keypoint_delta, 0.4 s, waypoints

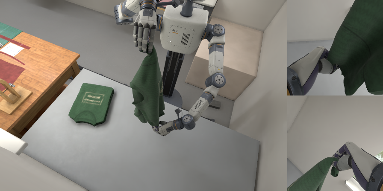R 34 458 502, -6 82 -57, -7 -58 -81, 1, tips 14 36 125, 21 52 126, 3 53 127, -13 48 122, -28 49 109. L 103 1049 461, -63 58 52, 64 0 77, 0, tips 15 -40 125, 22 -51 126, 5 -49 126, -12 -46 122, -28 -49 109. Base. Camera 1299, 3 84 54, 100 -4 0

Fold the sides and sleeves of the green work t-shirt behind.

R500499501500498496501503503t507543476i497475487m502486492r500499500l500500500 L499500501500499500500499500t506458476i496526487m500514492r500500500l500500500 B500500500
